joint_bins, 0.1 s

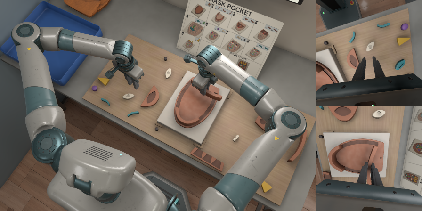R joints 85 18 -88 94 -95 91 -6, 606 -20 107, 0 -1 -100, 99 -14 0, 13. L joints 93 55 -104 125 85 -79 62, 490 275 91, 0 -1 -100, 13 99 -1, 25. Torso joints 692. Base. Camera 66 -211 1264, 30 26 -92, 51 -86 -8

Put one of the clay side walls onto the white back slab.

127 124 129 127 127 129 162 14 128 129 128 126 129 127 130 57 128 128 128 128
